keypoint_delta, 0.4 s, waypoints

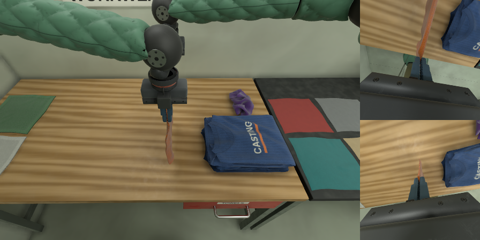R -40 382 590, 0 100 0, 100 0 1, 3. L -37 382 348, 1 100 0, 100 -1 1, 4. Base. Head 0 48. Camera 1503, 0 75 66, 100 0 0

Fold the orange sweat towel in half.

R493513498504501500495501500 L493513501495500500504500500 B500500500
